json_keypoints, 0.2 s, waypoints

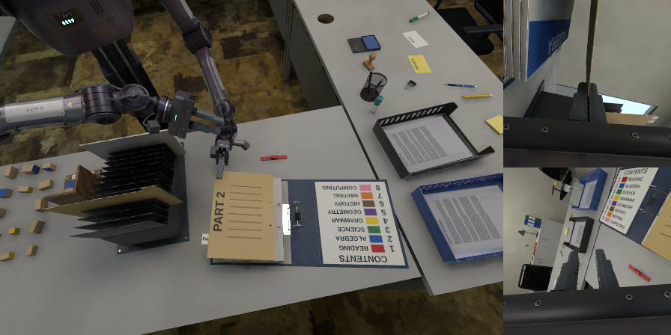R 583 167 1098, 58 72 -38, 16 -56 -81, 22. L 591 119 847, 82 -58 1, 9 14 99, 1. Base. Camera 982 62 1616, -41 20 -89, 52 85 -5
{"right": {"points": [513.4, 80.2, 1142.8, 579.5, 178.5, 1114.5, 586.3, 155.3, 1080.6]}, "left": {"points": [493.0, 188.1, 845.2, 592.1, 120.5, 857.1, 590.3, 117.5, 836.6]}, "base": [0.0, 0.0, 0.000]}

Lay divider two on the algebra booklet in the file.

{"right": {"points": [511.1, 65.2, 1140.8, 573.1, 162.7, 1104.8, 579.7, 143.6, 1079.1]}, "left": {"points": [500.4, 199.8, 843.7, 599.4, 132.3, 855.7, 597.7, 129.3, 835.7]}, "base": [0.0, 0.1, 0.000]}
